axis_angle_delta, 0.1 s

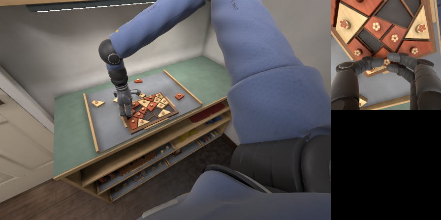R 676 -125 876, 2 0 -100, -87 48 -2, 7, tips 0 -17 158, 15 12 160, -15 13 160. Base. Camera 125 -45 1433, 59 -35 -73, -51 -86 0

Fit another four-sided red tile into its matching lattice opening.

position: 0.0 0.0 -0.8; rotation: 0.94 0.19 0.27 0.7; gripper: 0.0; thumb: 0.0 0.1 -0.1; index: 0.0 -0.1 0.0; middle: 0.0 -0.3 -0.1
base: 0.0 0.0 0.0
